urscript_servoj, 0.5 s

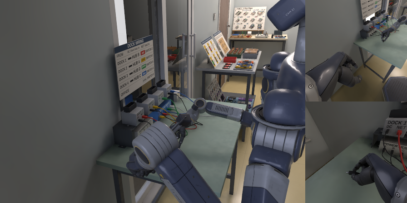R joints 68 34 -69 86 77 -68 -6, 488 -172 52, -18 62 -76, 96 29 0, 0, tips 15 36 124, 18 57 126, 6 44 63, -10 41 57, -21 41 52. L joints 79 58 -41 109 95 -107 3, 363 302 273, -15 -34 -93, -91 42 -1, 15, tips 15 -26 124, 15 -68 126, 6 -43 74, -10 -40 66, -21 -39 59. Torso joints 551. Base. Camera 115 797 714, 42 -83 -38, -90 -43 -6
servoj([1.1837, 0.6012, -1.2070, 1.5030, 1.3367, -1.1908, -0.0991]) # right
rq_move(255) # right
set_thumb([0.015, 0.036, 0.124]) # right
set_index([0.018, 0.057, 0.126]) # right
set_middle([0.006, 0.044, 0.063]) # right
set_ring([-0.010, 0.041, 0.057]) # right
set_little([-0.021, 0.041, 0.052]) # right
servoj([1.3802, 1.0177, -0.7159, 1.8977, 1.6592, -1.8696, 0.0605]) # left
rq_move(216) # left
set_thumb([0.015, -0.026, 0.124]) # left
set_index([0.015, -0.068, 0.126]) # left
set_middle([0.006, -0.043, 0.074]) # left
set_ring([-0.010, -0.040, 0.066]) # left
set_little([-0.021, -0.039, 0.059]) # left
set_torso([0.551])
set_base([0.000, 0.000, 0.0000])

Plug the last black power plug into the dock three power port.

servoj([1.3305, 0.6551, -1.1153, 1.7764, 1.0893, -1.2086, 0.4257]) # right
set_thumb([0.018, 0.056, 0.116]) # right
set_index([0.019, 0.037, 0.117]) # right
set_middle([0.006, 0.045, 0.063]) # right
set_ring([-0.010, 0.043, 0.055]) # right
servoj([1.3789, 1.0195, -0.7157, 1.8964, 1.6595, -1.8694, 0.0615]) # left
rq_move(217) # left
set_thumb([0.014, -0.026, 0.124]) # left
set_middle([0.007, -0.044, 0.074]) # left
